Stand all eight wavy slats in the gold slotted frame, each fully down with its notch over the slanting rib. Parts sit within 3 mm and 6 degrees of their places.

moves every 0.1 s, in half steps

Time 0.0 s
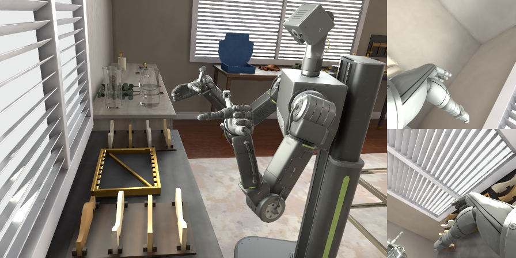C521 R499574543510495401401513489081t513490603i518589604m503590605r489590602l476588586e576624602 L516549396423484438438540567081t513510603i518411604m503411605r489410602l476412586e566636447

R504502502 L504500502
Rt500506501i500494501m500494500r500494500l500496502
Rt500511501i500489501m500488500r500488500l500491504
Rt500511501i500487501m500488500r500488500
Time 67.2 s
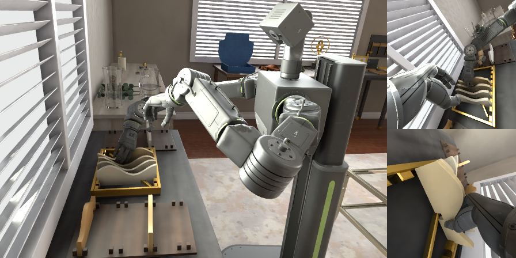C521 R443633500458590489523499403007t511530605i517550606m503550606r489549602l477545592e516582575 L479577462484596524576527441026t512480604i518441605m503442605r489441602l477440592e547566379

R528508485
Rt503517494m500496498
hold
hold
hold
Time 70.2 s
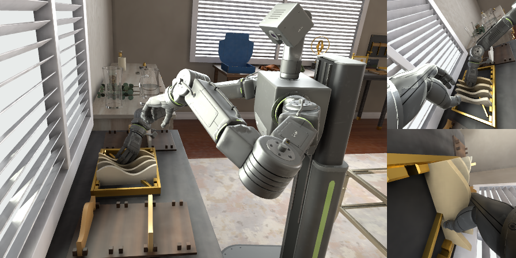C521 R443635500442580486527503404007t513529606i517549606m502547604r489547601l477545592e518584580 L479578463484596524576527441026t512480604i518441605m503442605r489441602l477440592e548567379

R512496495500498496500
hold
hold
hold
Rt499518494
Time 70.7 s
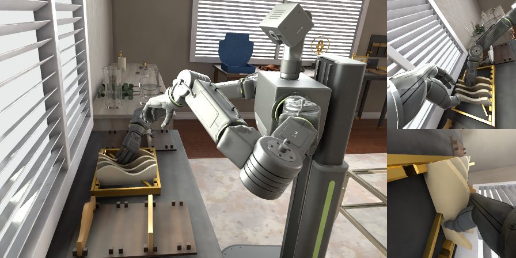C521 R443635500444582486527501404007t512529606i517549606m503548604r489547601l477545592e518585580 L479578462484596524576527441026t512480604i518441605m503442605r489441602l477440592e548567379

hold
R514500494505498503500
R514502494511498505500t498517494i499488496
R514506494513498509500
R514508494515498510500
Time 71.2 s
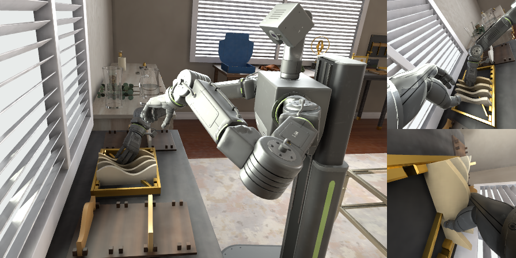C521 R443635500443581488526504404007t512529605i517550606m503548604r489547601l477545592e518583580 L479578462484596524576527441026t512480604i518441605m503442605r489441602l477440592e548567379

R514510494512498508500
hold
hold
hold
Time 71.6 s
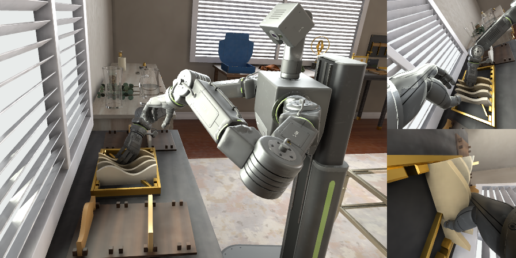C521 R443635500441580490526508404007t512529605i517550606m502547604r489547601l477545592e518582580 L479578463484596524576527441026t512480604i518441605m503442605r489441602l477440592e548567379

R512508495t498513495i500489496
R512506495t499505499i500496499m501500500r500499500
Rt500499500i500501500m500501500r500501500
Ri500502500m500502500r500502500l500502500
Rt500499500i500502500m500503500r500503500l500503500
Rt500498500i500503500m500504500r500503500l500504500
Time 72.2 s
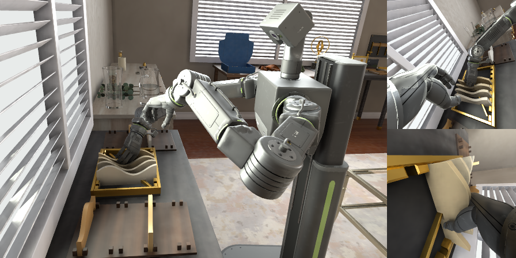C521 R443634500441580491526508404010t512527606i517551606m502548605r489548601l477546592e517582580 L479578462484596524576527441026t512480604i518441605m503442605r489441602l477440592e548567379

R512506495t500495500i500505500m500507500r500505500l500505500
Rt500497499i500504499m500509500l499508500
R513502493t501499499i501504499m500510501r500503501l500506500 L499500497501498498500
R513488493m501510501l500504500 L488502485506494496500
